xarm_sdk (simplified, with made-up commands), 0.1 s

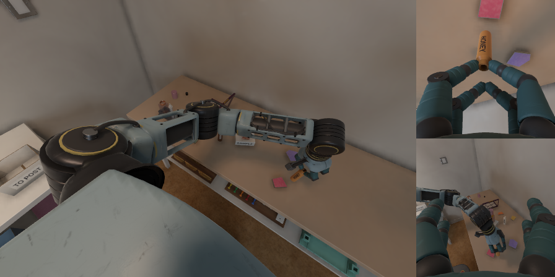R 447 -175 472, 25 95 -17, 96 -27 -12, 112, tips 19 -66 131, 19 66 131, -19 66 131, -19 -66 131. L 517 -57 125, 30 -19 -94, 51 86 -1, 9, tips 19 10 130, 19 -16 131, -19 -5 130, -19 5 130. Base. Camera 109 47 621, 44 39 -81, 66 -75 0
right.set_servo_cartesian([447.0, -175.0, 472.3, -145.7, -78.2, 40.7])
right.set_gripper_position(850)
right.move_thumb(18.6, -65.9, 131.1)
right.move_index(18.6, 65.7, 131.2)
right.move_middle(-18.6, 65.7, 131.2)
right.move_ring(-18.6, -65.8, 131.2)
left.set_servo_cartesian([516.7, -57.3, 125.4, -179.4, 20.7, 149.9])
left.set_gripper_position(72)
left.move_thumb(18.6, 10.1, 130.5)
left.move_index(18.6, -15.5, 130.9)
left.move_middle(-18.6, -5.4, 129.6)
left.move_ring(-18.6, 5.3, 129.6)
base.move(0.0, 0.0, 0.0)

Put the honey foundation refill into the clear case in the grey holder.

right.set_servo_cartesian([447.0, -174.5, 472.4, -146.3, -78.2, 41.2])
right.move_thumb(18.6, -65.8, 131.2)
right.move_ring(-18.6, -65.7, 131.2)
left.set_servo_cartesian([510.2, 7.6, 144.6, -179.0, 18.9, 157.3])
left.set_gripper_position(0)
left.move_thumb(18.6, -1.8, 125.2)
left.move_index(18.6, 3.9, 122.3)
left.move_middle(-18.6, 10.2, 120.5)
left.move_ring(-18.6, -10.3, 120.5)
base.move(0.0, -0.1, 0.0)
